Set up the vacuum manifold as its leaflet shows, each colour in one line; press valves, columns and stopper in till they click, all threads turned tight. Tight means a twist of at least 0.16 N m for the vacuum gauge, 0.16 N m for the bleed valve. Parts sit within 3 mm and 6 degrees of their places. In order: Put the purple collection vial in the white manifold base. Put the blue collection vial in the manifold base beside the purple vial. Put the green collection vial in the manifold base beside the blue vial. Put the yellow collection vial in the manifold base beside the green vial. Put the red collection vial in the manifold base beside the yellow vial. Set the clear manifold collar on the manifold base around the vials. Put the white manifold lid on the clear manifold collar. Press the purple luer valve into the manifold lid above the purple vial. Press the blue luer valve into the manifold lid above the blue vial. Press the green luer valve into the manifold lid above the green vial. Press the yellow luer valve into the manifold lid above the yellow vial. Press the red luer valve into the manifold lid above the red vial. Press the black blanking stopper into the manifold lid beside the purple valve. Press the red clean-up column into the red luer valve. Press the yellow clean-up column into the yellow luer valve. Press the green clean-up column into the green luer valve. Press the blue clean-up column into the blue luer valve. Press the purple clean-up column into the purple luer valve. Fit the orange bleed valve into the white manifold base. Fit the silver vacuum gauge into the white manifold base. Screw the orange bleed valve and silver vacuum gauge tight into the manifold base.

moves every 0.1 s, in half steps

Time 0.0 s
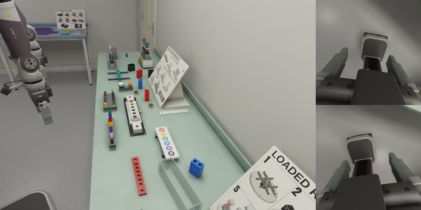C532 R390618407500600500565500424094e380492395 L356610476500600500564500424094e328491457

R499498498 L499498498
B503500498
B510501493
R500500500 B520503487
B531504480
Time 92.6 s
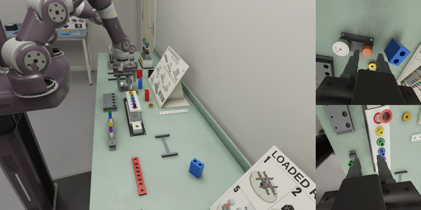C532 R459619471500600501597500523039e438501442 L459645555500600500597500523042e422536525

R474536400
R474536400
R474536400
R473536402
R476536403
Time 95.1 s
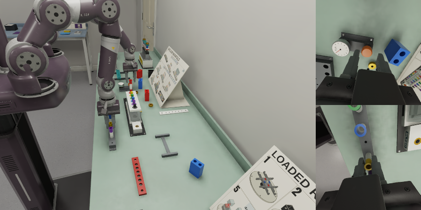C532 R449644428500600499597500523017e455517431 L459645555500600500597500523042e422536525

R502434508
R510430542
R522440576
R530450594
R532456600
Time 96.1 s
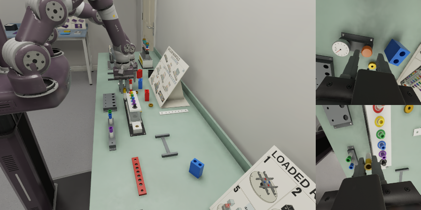C532 R462618471500600499597500523017e439502442 L459645555500600500597500523042e422536525

R530472594
R522488573
R515502548
R508506523
hold
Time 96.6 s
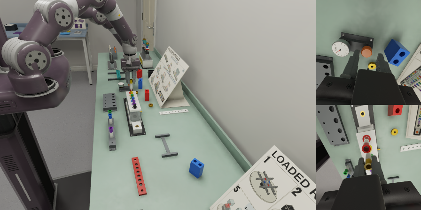C532 R467616489500600499597500524017e439508448 L459645555500600500597500523042e422535525

hold
R498498496
R499500498
R499510498
R498516496
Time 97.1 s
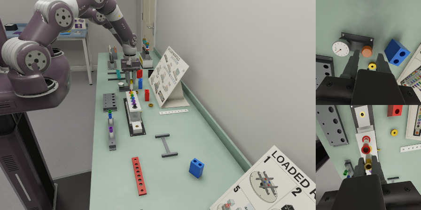C532 R467617489500600500597500524017e440509449 L459645555500600500597500523042e422536525

R498512496
hold
hold
hold
R498516496
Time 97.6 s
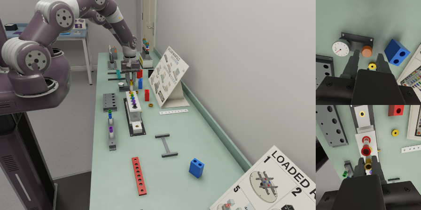C532 R467619489500600500597500524017e440510449 L459645555500600500597500523042e422535525

R498530496
R499522498
hold
hold
hold
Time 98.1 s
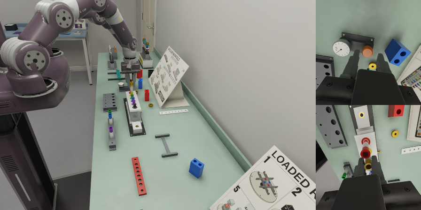C532 R467620489501600500597499524017e441512450 L459645555500600500597500523042e422536525

R498510492
R497500493498500501522
R497498493
R498498495500500500500
hold
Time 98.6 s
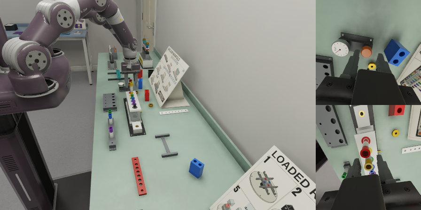C532 R467620489500600500597500524039e440511450 L459645555500600500597500523042e422536525

R497490497
R499464498
R495442494
R475460465
R453494436
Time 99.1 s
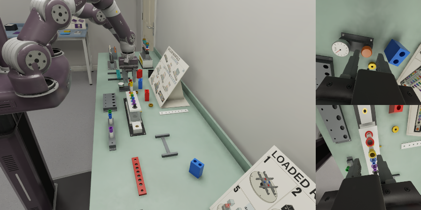C532 R464612484500600500597500524039e437504446 L459645555500600500597500523042e422535525

R445528424
R445548424
R448558429
R448560429
R448562429
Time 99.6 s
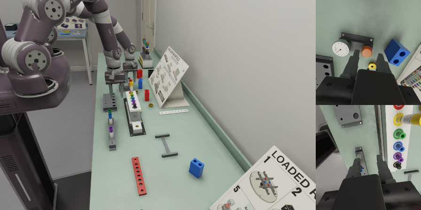C532 R450626464501600500597500524039e436503443 L459645555500600500597500523042e422536525

R452558434
R463548449
R477534469
R488518483
R495504494
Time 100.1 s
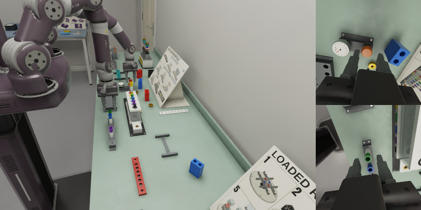C532 R443636455500600500597500523039e437510445 L459645555500600500597500523042e422536525

R498498496500500500500
R499498498
hold
hold
R498518496
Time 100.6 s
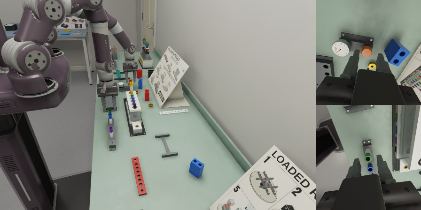C532 R443637455500600500597500523039e437510445 L459645555500600500597500523042e422536525

R497536497
R497538497
R499530498
R499518498
hold
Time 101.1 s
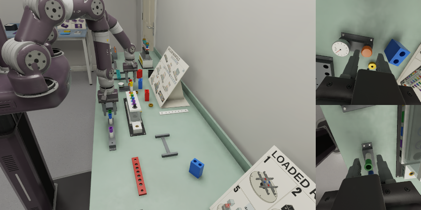C532 R443645455500600500597500523039e438518446 L459645555500600500597500523042e422536525

hold
R498498496500500500460
hold
hold
hold
R499494498
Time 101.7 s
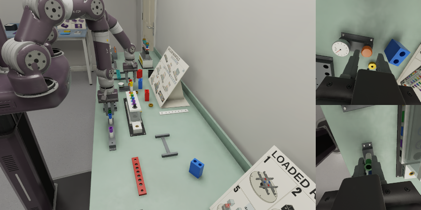C532 R443645454500600500597500523017e437518446 L459645555500600500597500523042e422536525

R499470498
R503446501
R518434516
R535432533
R548436546
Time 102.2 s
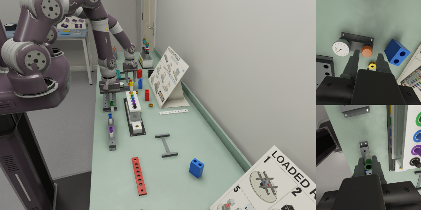C532 R447631458500600500597500523017e436507443 L459645555500600500597500523042e422536525

R555444554
R561448556
R560450554
R558454555
R555460552
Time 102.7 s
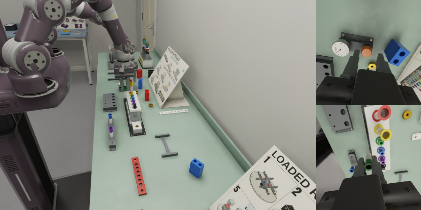C532 R462618474499600500597501523017e438503442 L459645555500600500597500523042e422536525

R542478540
R527498525
R511504510
hold
hold
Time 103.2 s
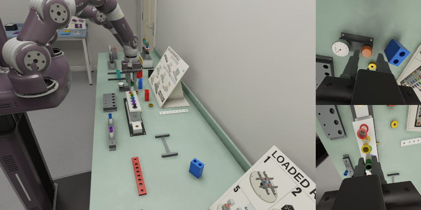C532 R469616481500600500597500524017e440506444 L459645555500600500597500523042e422535525

hold
hold
R499510498
R499518498
R499512498
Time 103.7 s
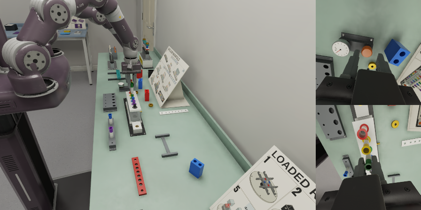C532 R469618481500600500597500524017e441508445 L459645555500600500597500523042e422536525

hold
hold
hold
hold
R499516498
R499532498
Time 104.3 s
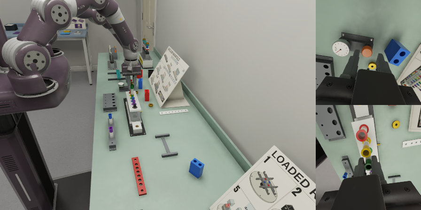C532 R469620481500600500597500524017e442509445 L459645555500600500597500523042e422536525

R499524498
hold
hold
hold
R498510495
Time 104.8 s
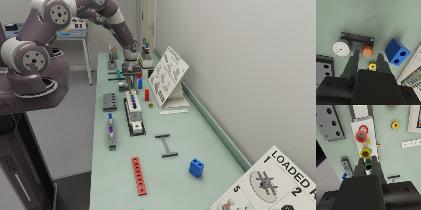C532 R469620481500600500597500524017e442510446 L459645555500600500597500523042e422536525

R496500495500500500522
R496498495
hold
hold
R498492496
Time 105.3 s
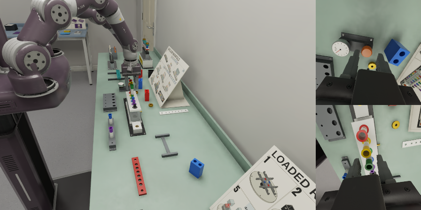C532 R469620481500600500597500523039e441509445 L459645555500600500597500523042e422535525

R498466496
R496442491
R474460463
R455496435
R445528424
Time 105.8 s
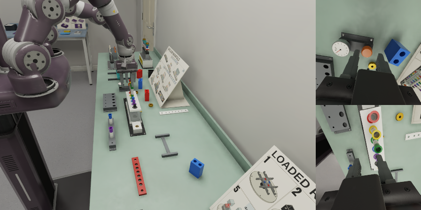C532 R463614472501600501597499524039e437500439 L459645555500600500597500523042e422535525

R445548424
R448558425
R449560427
R450560428
R451558432
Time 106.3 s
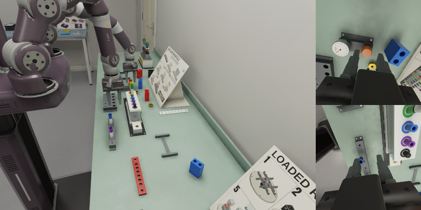C532 R449630452501600500597499523039e438504438 L459645555500600500597500523042e422536525

R462548447
R475534465
R488518483
Re518504520
Re518498520
R499498498500500500500
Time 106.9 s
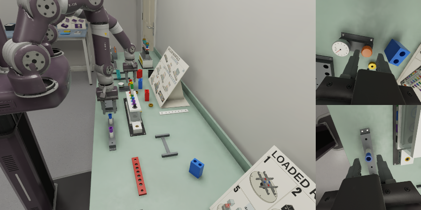C532 R445636446500600500597500523039e439510438 L459645555500600500597500523042e422536525

R499502498
R498518496
R499534498
R499538498
R499532498
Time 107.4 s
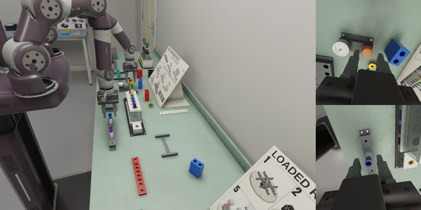C532 R445642446500600500597500523039e441516441 L459645555500600500597500523042e422536525

R499516498
hold
hold
R499500498500500500460
R499500498
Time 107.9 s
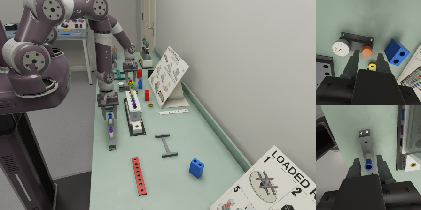C532 R445645446500600500597500523031e442518441 L459645555500600500597500523042e422536525

hold
hold
R498494496
R498470496
R501444502
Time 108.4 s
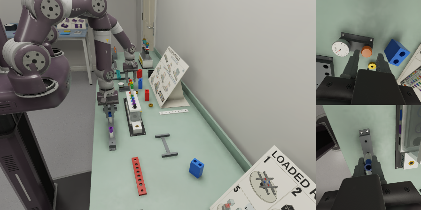C532 R445641446500600500597500523017e441515440 L459645555500600500597500523042e422536525

R517432519
R535430534
R550438547
R556444556
R557450557
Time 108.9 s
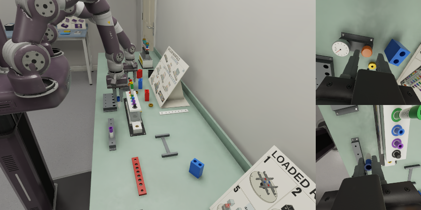C532 R456624458500600500597500523017e438503436 L459645555500600500597500523042e422536525

R557450557
R559452557
R555460554
R541480541
R527498525
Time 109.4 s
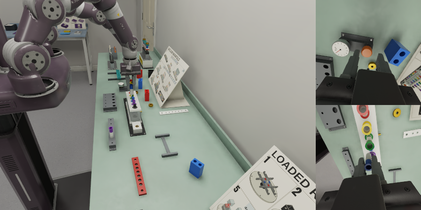C532 R470615472499600500597501524017e441503438 L459645555500600500597500523042e422536525

R512504512501500497500
hold
hold
R498498496
R498500496
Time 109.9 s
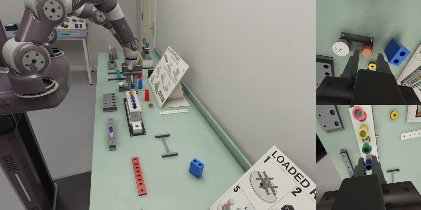C532 R471616473500600500597500523017e441504439 L459645555500600500597500523042e422535525

R499510498
R499518498
R499512498
R498502496500500500500
R498498496
hold
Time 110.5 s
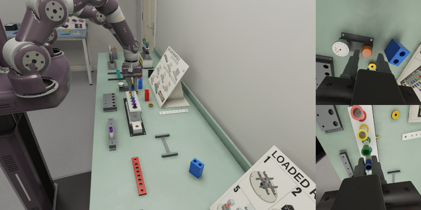C532 R471618473500600500597500523017e442506440 L459645555500600500597500523042e422536525

R499502498
R499516498
R499528498
R499522498
hold
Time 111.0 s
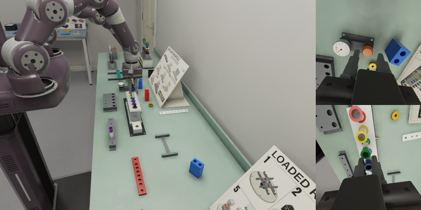C532 R471620474501600500597499523017e443508441 L459645555500600500597500523042e422536525

hold
hold
R497510493
R497500493499500503522
R495498494
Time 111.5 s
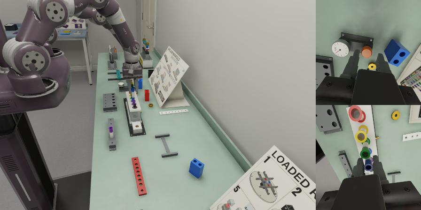C532 R471620473500600500597500524037e443508441 L459645555500600500597500523042e422536525

R496498495
hold
R498492496
R499464498
R496440491
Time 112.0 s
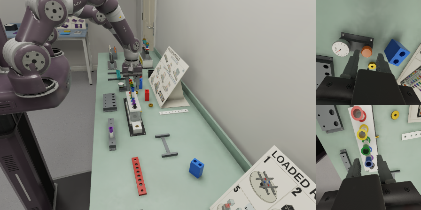C532 R471615473500600500597500524039e442506440 L459645555500600500597500523042e422536525

R483460457
R471498423
R465526408
R464538407
R463544405
